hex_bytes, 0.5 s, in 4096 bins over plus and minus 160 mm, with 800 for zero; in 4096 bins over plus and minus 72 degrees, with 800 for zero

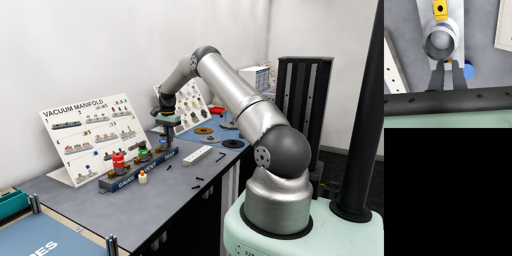R -111 424 1122, 0 100 1, -85 0 53, 13. Base. Camera 494, 0 31 95, 100 1 0

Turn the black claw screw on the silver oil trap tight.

797784804800800800E328027FF802
